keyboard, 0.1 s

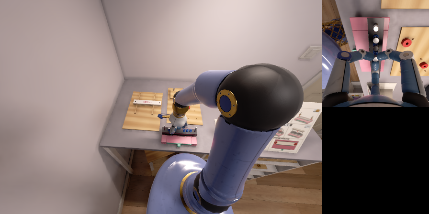R 86 623 334, -1 100 0, 56 1 83, 8, tips 0 -12 132, 11 6 132, -10 6 131. Base. Head 5 52. Camera 704, 0 78 62, 100 0 0

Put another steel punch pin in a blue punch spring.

> f2 x8
